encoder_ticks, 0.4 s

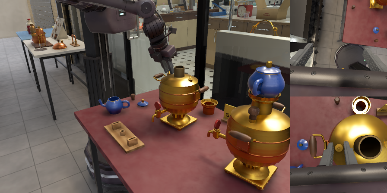R joints 107 61 -119 100 -53 19 -123, 515 -240 237, 12 41 -91, 97 -26 1, 22. L joints 41 113 -2 141 -69 39 -54, 343 261 462, 33 -28 -90, -42 -90 12, 110. Torso joints 753. Base. Camera 932 -1118 540, -48 78 -40, 86 51 -4
3260,2747,697,3183,1440,2269,644,22,2520,3334,2029,3657,1259,2494,1439,110,753,0,0,2048

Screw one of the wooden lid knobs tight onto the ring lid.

3322,2761,688,3202,1398,2289,658,22,2521,3335,2029,3657,1258,2496,1438,110,752,0,0,2048
